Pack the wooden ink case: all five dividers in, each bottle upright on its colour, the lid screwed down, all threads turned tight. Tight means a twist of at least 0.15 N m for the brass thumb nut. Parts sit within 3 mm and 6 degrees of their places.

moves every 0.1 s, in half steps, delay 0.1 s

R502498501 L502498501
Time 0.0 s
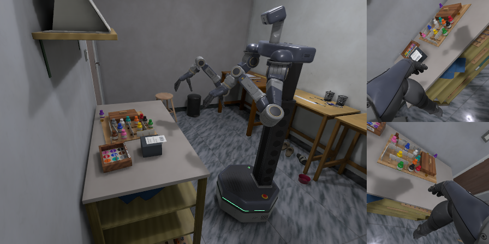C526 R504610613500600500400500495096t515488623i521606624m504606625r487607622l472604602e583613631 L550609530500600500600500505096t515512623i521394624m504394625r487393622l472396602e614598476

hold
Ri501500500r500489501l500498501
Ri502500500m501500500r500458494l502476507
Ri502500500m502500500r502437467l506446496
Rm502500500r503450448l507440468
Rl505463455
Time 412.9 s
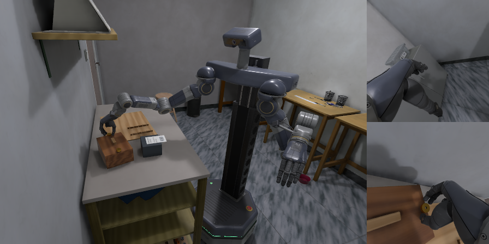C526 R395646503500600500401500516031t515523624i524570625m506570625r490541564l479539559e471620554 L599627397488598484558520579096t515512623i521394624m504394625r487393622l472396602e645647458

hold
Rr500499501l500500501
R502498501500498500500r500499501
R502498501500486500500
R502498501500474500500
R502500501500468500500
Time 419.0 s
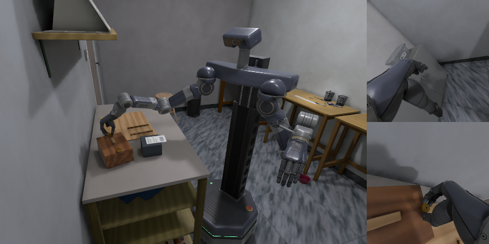C526 R395646503500600501401500516018t512529625i524562625m506562625r490543556l478542551e471620554 L599627397488598484558520579096t515512623i521394624m504394625r487393622l472396602e645647458

Rt502494500i500507500m500507500r500499502l500499501
Ri499506500m500505500r500496504l501498505
Rt502497500r500499505l500499503
Rt501500500r500499503l501498503
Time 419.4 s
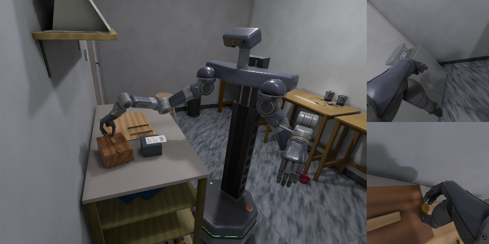C526 R395646503500600501401500516031t514523625i524569625m506569625r490541559l478540554e471620554 L599627397488598484558520579096t515512623i521394624m504394625r487393622l472396602e645647458

Rr500501504l501498503
hold
Rt501500500r500501503l500500502
Rr500500502l500500501
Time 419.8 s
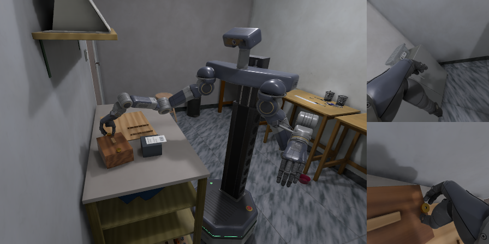C526 R395646503500600501401500516031t514524625i524570625m506569625r490541564l479538558e471620554 L599627397488598484558520579096t515512623i521394624m504394625r487393622l472396602e645647458

Rl500500501
Rr500499501l500501501
Rr500499501
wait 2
R502498501498484499500t500504499i500498500m500499500e500498516
R502498501498468499500t500509498i500496499m500497499r500500499l501500499
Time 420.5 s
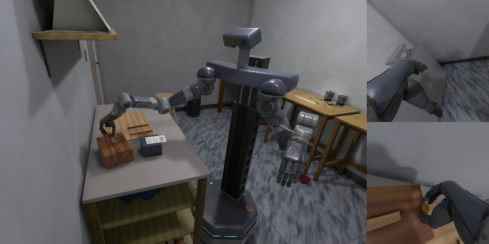C526 R395646503500600500401500512030t515524624i523569625m506569625r490540566l478539559e471620556 L599627397488598484558520579096t515512623i521394624m504394625r487393622l472396602e645647458

R500498503499462502500t500504500i500499500m500499500r500500501l501500500
R502500501499460502500t500498500r500500501
R502498501500462500500t500496501m500501501l500500501
R502498501500462500500
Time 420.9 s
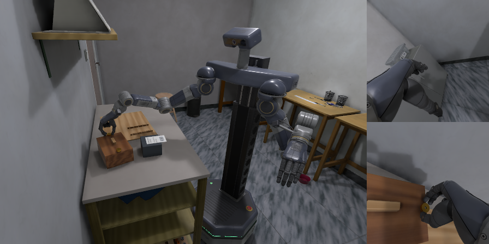C526 R395646503500600500402500482027t515526624i524568625m506568625r490540566l479539559e472622561 L599627397488598484558520579096t515512623i521394624m504394625r487393622l472396602e645647458

R500500503497462500500t500499500
R502500501497462500500
R503498503500462500500
R502498501500464500500
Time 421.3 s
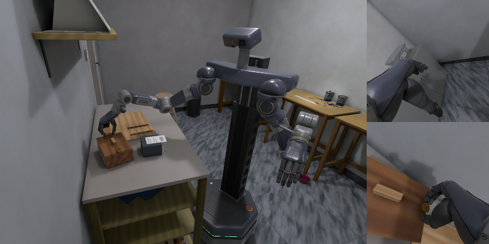C526 R395646503500600500411500455028t515525624i524568625m506568625r490540566l479539560e472622564 L599627397488598484558520579096t515512623i521394624m504394625r487393622l472396602e645647458

R502498501500478500500
R502498501
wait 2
Rt500504500i500495500m500495500
hold
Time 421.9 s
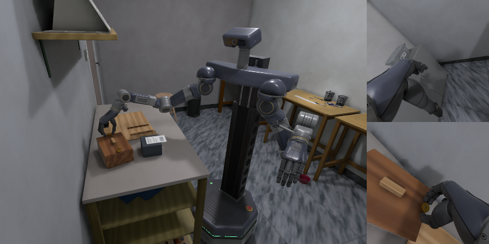C526 R395646503500600500416500446028t515525624i524568625m506568625r490540566l479539560e472622564 L599627397488598484558520579096t515512623i521394624m504394625r487393622l472396602e645647458

Rt500504500i500495500m500495500
Rt500504500i500495500m500495500
Rt500499500i500499500m500495500
Rm500494500
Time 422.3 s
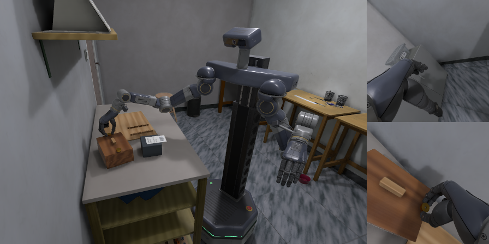C526 R395646503500600500415500447018t515529624i524563626m506562626r490540566l479539560e472622564 L599627397488598484558520579096t515512623i521394624m504394625r487393622l472396602e645647458

Rt500506499i499496499m500497499r500500499
Rt501513497i499492498m500495497r500500497l500500497
Rt501517495i499490497m499493495l501500497
Rt501512497i499493498m499494497r500500497
Rt501511497r500500497l501501498
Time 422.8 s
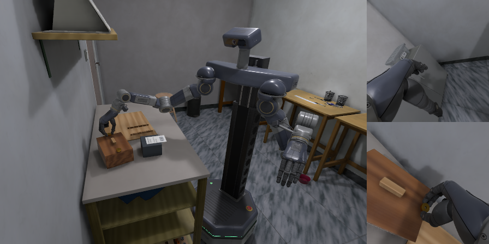C526 R395646503500600500416500447016t515530624i524562626m506560625r490540564l479539557e472622564 L599627397488598484558520579096t515512623i521394624m504394625r487393622l472396602e645647458

Rr500500497l500500498
Rr500500497l500500498
Rt502512497i499493498r500500497l500500498
Rl500501498
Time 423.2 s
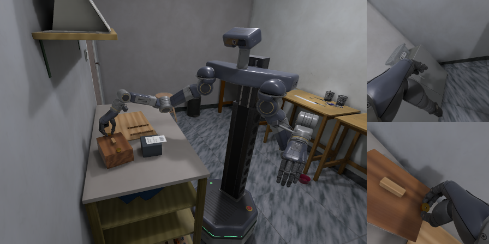C526 R395646503500600500416500446016t515530624i524562626m506560625r490540560l479540555e472622564 L599627397488598484558520579096t515512623i521394624m504394625r487393622l472396602e645647458

Ri499492497r500501497l500501498
Rt502513496l500501498
hold
Rt502514496r499501499l500501499
hold
Ri498492498m500493497r499501499
Rr500502499
Rt502515495i498491497
Rt501509497i500495498m499497498r500499501l500500501
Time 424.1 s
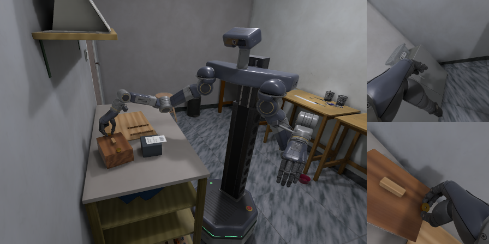C526 R395646503500600500416500446016t515530624i524562625m506560625r490543556l478542551e472622564 L599627397488598484558520579096t515512623i521394624m504394625r487393622l472396602e645647458

Rt500496500i502504500m497503500r500498503l500499502
Rt499495500i503504500m498504500
Rt497497500i504502500m501505500r500499503l501499502
Rt494499500i505498500m504504500
Rt493501500i505496500m506504500r500500502l501500502
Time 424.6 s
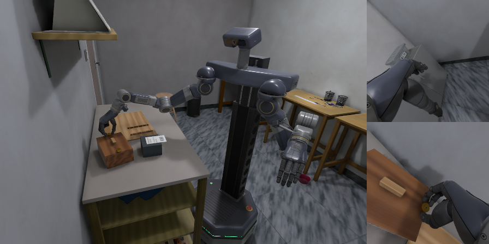C526 R395646503500600500415500447023t513526624i528565625m505565625r490541559l478541554e472622564 L599627397488598484558520579096t515512623i521394624m504394625r487393622l472396602e645647458

Rt495503500i503495500m505501500
Rt500509499i499494499m503496499r500500501
Rt506516497i494490498m500490498
Rt508520495i493489497m499488497r500500501
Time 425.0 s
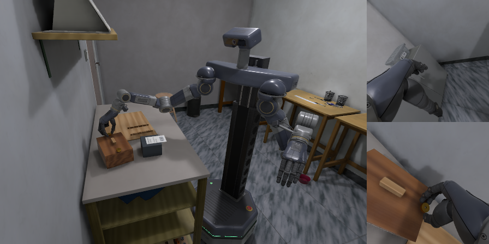C526 R395646503500600500415500447015t508531624i531558625m511565624r490541561l479541555e472622564 L599627397488598484558520579096t515512623i521394624m504394625r487393622l472396602e645647458

Rt511516497i494492498m498488497l500500501
Rt511516496m497489496
Rt511517495i495493497m496489496
Rt511518494i495493497m496489496
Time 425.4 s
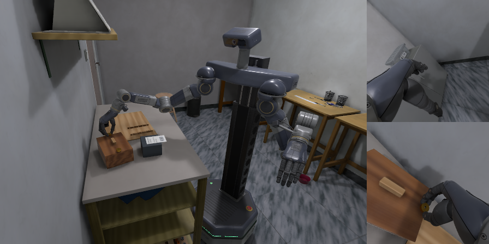C526 R395645503500600500416500446014t510531624i528558626m511562625r490541562l478541556e472622564 L599627397488598484558520579096t515512623i521394624m504394625r487393622l472396602e645647458

Ri494493497m496488496
Rt511519493i494493496m496488496
Ri495492496m496487496
Rt509520493i496492497m497487496r500500501
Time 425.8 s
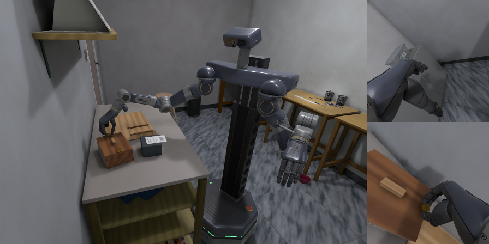C526 R395646503500600500416500446015t513531624i523560625m507561626r490541562l478541556e472622564 L599627397488598484558520579096t515512623i521394624m504394625r487393622l472396602e645647458

Ri496492497m498486495
Rt507500500i498504500m497497499
Rt507497500i500506500m496499499
Rt506496499i501506500m497500499
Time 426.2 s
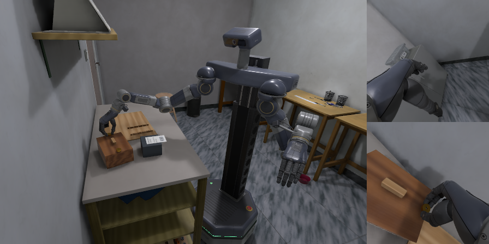C526 R395646503500600500416500446017t517529625i520564625m501559626r490541563l478541556e472622564 L599627397488598484558520579096t515512623i521394624m504394625r487393622l472396602e645647458

Rt499497500i504502500m500503500
Rt492498500i508499500m504506500
Rt488500500i510495500m509508500
Rt489502500i508493500m509506500
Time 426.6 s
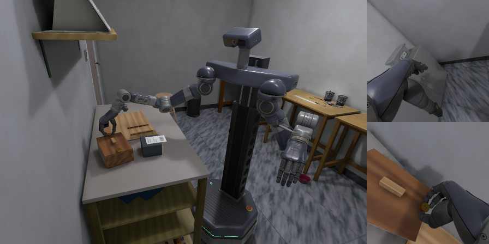C526 R395646503500600500415500447024t515526624i526566625m502563625r490541563l478541556e472622564 L599627397488598484558520579096t515512623i521394624m504394625r487393622l472396602e645647458

Rt495507500i503493500m506500500
Rt502514498i497491499m502493498
Rt507520496i493489497m500488497
Rt511517495m498488496
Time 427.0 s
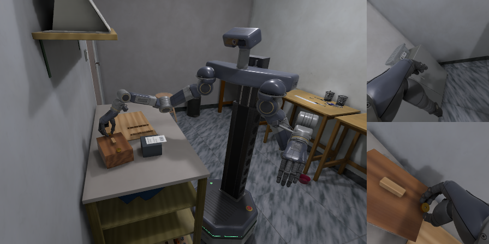C526 R395646503500600500415500447014t508532624i530558625m510564625r490541563l478541556e472622564 L599627397488598484558520579096t515512623i521394624m504394625r487393622l472396602e645647458

Ri494492497m498489496
Rt511516495i495492497m497489496
Rt511517495i495492497m497489496
Rt511518494i494493496m496489496
hold
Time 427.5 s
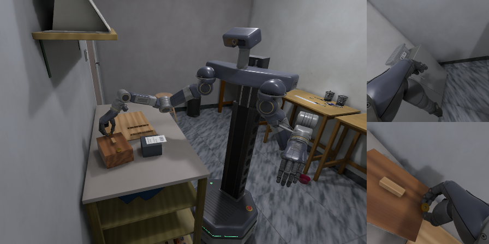C526 R395646503500600500416500446014t510531624i527559625m509562625r490541563l478541556e472622564 L599627397488598484558520579096t515512623i521394624m504394625r487393622l472396602e645647458

Rt511519493i494492496m496488496
Ri495492497
Rt512520493m497488496
Rt507500500i498502500m497497500
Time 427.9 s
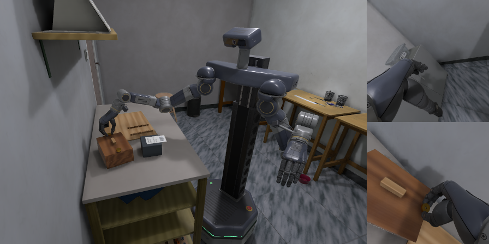C526 R395646503500600500416500446015t514530624i522561625m505560625r490541563l478541556e472622564 L599627397488598484558520579096t515512623i521394624m504394625r487393622l472396602e645647458

Rt505497500i500505500m496499500
Rt504496499i501506500m495500499
Rt501497499i503503500m498502499
Rt495498500i506500500m502505500
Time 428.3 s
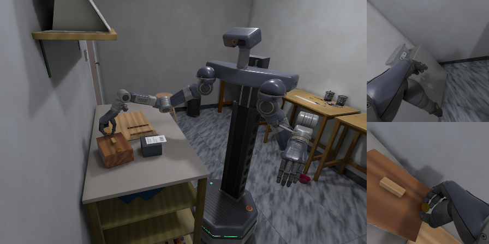C526 R395646503500600500416500446022t519527624i523567625m500560625r490541563l478541556e472622564 L599627397488598483558520579096t515512623i521394624m504394625r487393622l472396602e645647458

Rt491500500i508496500m507506500
Rt489502500i508494500m509506500
Rt493504500i504494500m507502500
Rt500510499i498492499m503496499
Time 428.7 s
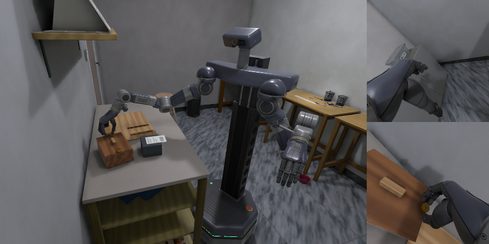C526 R395646503500600500415500447021t507528624i532561625m509567625r490541563l478541556e472622564 L599627397488598484558520579096t515512623i521394624m504394625r487393622l472396602e645647458

Rt506518497i494489498m500489498
Rt508520495i493489497m499488497
Rt511516496i495492497m498488496
Ri495492497
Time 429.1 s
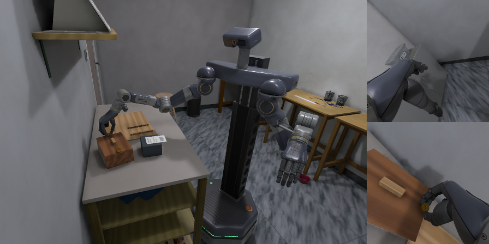C526 R394646503500600500415500447013t509532624i529558625m511562625r490541563l478541556e472622564 L599627397488598484558520579096t515512623i521394624m504394625r487393622l472396602e645647458

Rt511516495
Ri495493497m497490496
Rt511517495
Rm496489496
Ri496492497
Ri496492497
Rt511517494
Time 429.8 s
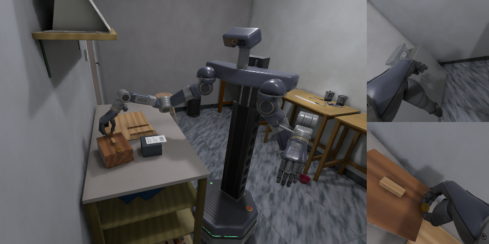C526 R395646503500600500416500446014t510532624i526560625m508561625r490541563l478541556e472622564 L599627397488598484558520579096t515512623i521394624m504394625r487393622l472396602e645647458

Rt503498500i500502500m498501500
Rt502495500i503504500m497504500
Rt502495500i503504500
Rt499498500i503502500m500504500
Rt497500500i503499500m503503500
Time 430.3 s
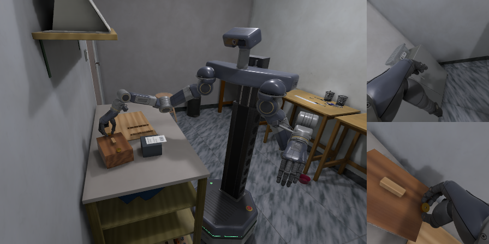C526 R395646503500600500416500446022t511527624i529564625m505565625r490541563l478541556e472622564 L599627397488598484558520579096t515512623i521394624m504394625r487393622l472396602e645647458

Rt495501500i504497500m504502500
Rt497502500i502496500m504501500
Rt500507499i499495499m502497499
Rt505515498i495491498m500491498
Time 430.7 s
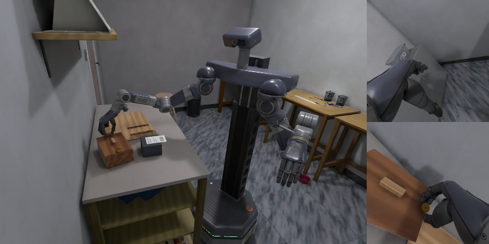C526 R395646503500600500416500447020t507528624i532560625m510567625r490541563l478541556e472622564 L599627397488598484558520579096t515512623i521394624m504394625r487393622l472396602e645647458

Rt508520496i493489497m499488497
Rt512516496i494492498m498488497
hold
hold
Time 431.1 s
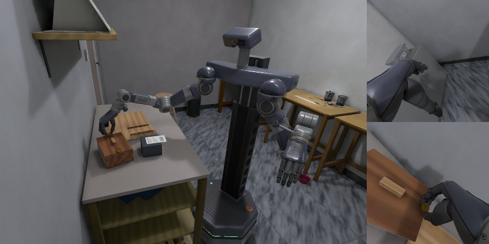C526 R394646503500600500415500447013t509532624i529558625m511562625r490541563l478541556e472622564 L599627397488598483558520579096t515512623i521394624m504394625r487393622l472396602e645647458

Ri496492497
Rt510517495
Ri496492497m497489496
hold
Ri495492497
hold
Rt506518495i496491497m498492497
Rt503509497i500496498m498497498
Rt500498499i503502499m498503499
Rt500495500i504504500m498505500
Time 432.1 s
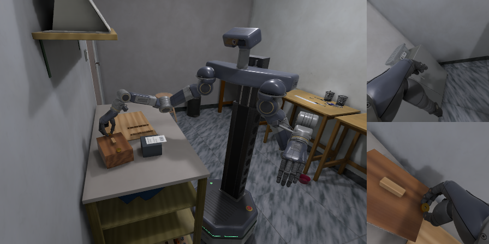C526 R395646503500600500416500446015t508531624i529559625m509563625r490541563l478541556e472622564 L599627397488598484558520579096t515512623i521394624m504394625r487393622l472396602e645647458

Rt502495500i502504500m498503500
Rt503497500i499504500m497501500
Rt505498500i497503500m496499500
Ri497503500m496498500
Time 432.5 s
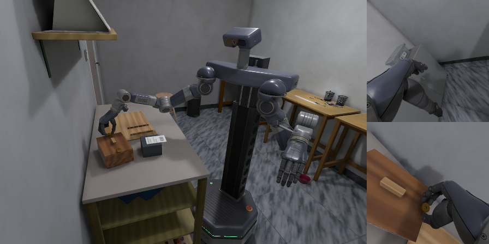C526 R395646503500600500416500446024t512526624i529564625m505566625r490541563l478541556e472622564 L599627397488598484558520579096t515512623i521394624m504394625r487393622l472396602e645647458

Rt499500500i499501500m501501500
Rt501499500i496503500m503503500r500500502l500500501
Rt502499500i497503500l500500502
R502496501i497502500r500500502
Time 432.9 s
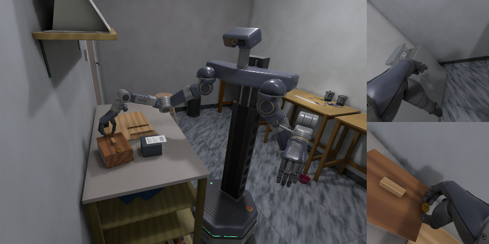C526 R395646503500600500415500447027t514525624i525567625m506568625r490541564l478541557e472622564 L599627397488598484558520579096t515512623i521394624m504394625r487393622l472396602e645647458

R502482501r500500502e493488505
R503464503l500499501
R518452507
R538448511t500496500i500505500m500505500
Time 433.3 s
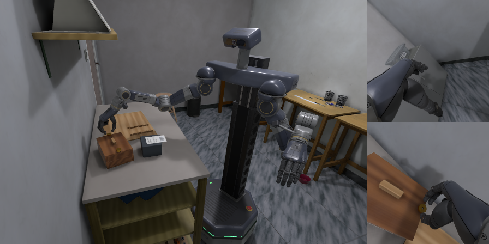C526 R396639504500600500415500447028t515525624i524568625m507568625r490541566l478540559e471619566 L599627397488598484558520579096t515512623i521394624m504394625r487393622l472396602e646647457

R557452520t500487500i500513500m500513500l501499501
R573458526t500485500i500515500m500515500
R580464527
R578466526e516512530
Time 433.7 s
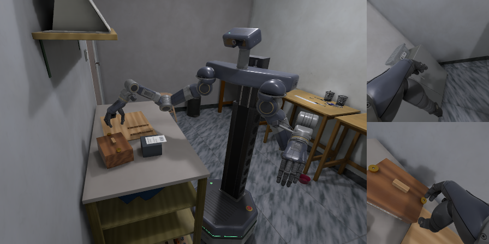C526 R410630509499600499415499447057t515511624i524583625m507583625r490541566l479539560e474623572 L599627397488598484558520579096t515512623i521394624m504394625r487393622l472396602e646647457

R568470522e513506527
R560474520
R548480515
R536486513
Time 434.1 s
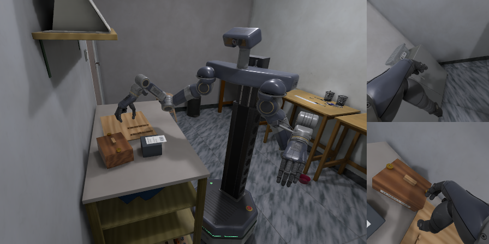C526 R423624513499600499415499447060t515509624i524584625m507584625r490541566l479539560e477624576 L599627397488598484558520579096t515512623i521394624m504394625r487393622l472396602e645647458

R520492507
R509496502
R502498501500498500500
hold
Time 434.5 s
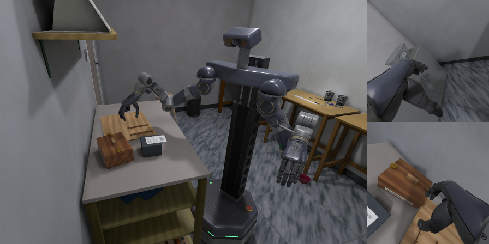C526 R425623514500600500416500446060t515509624i524584625m507584625r490541566l479539560e477625577 L599627397488598484558520579096t515512623i521394624m504394625r487393622l472396602e645647458

hold
hold
hold
hold
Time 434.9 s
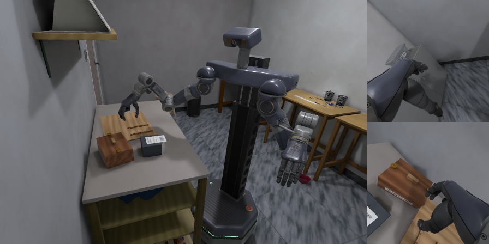C526 R425623514500600500416500446060t515509624i524584625m507584625r490541566l479539560e477625577 L599627397488598484558520579096t515512623i521394624m504394625r487393622l472396602e645647458

hold
hold
hold
hold
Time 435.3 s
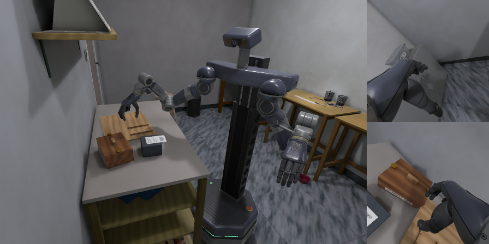C526 R425623514500600500416500446060t515509624i524584625m507584625r490541566l479539560e477625577 L599627397488598484558520579096t515512623i521394624m504394625r487393622l472396602e645647458

done
